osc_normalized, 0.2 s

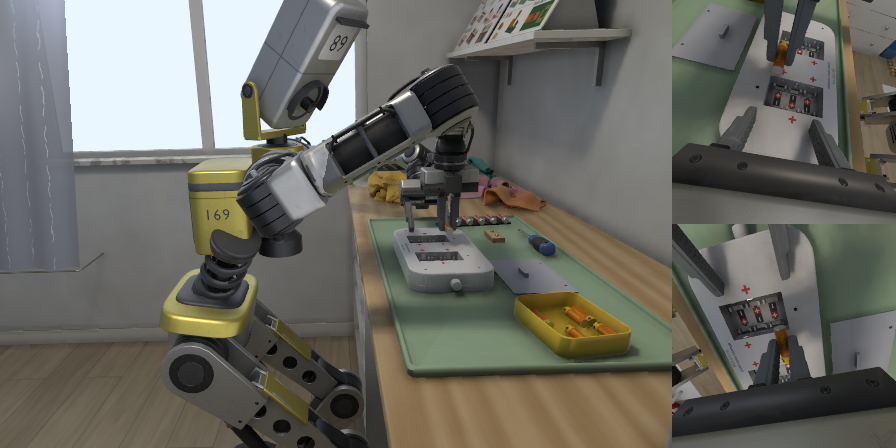R 388 25 90, 0 0 -100, 100 0 0, 13. L 367 112 63, 0 -76 -65, -100 0 0, 70. Base. Camera 136 -999 383, 1 96 -27, 100 -2 -2

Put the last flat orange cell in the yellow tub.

[0.080, -0.340, 0.019, 0.003, 0.001, 0.033, 1.00, 0.000, 0.000, 0.000, 0.000, 0.000, 0.000, -0.27, 0.000, 0.000, 0.000]
